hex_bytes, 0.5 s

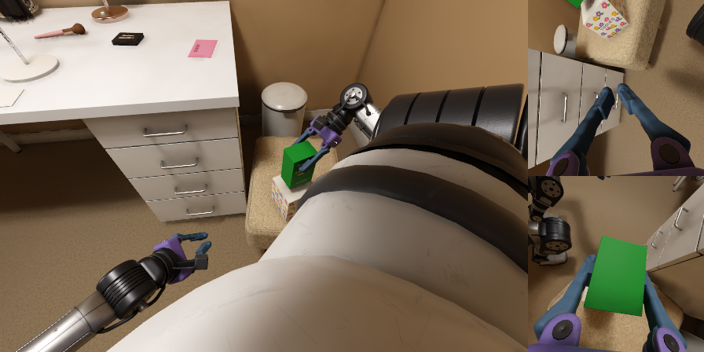R 98 500 443, -65 69 -31, -44 0 90, 57. L -154 568 226, 36 66 65, 41 51 -75, 7. Camera 1108, 0 79 61, 100 0 0

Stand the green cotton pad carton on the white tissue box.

7158088DD8008008007337FF800800800800800EA1
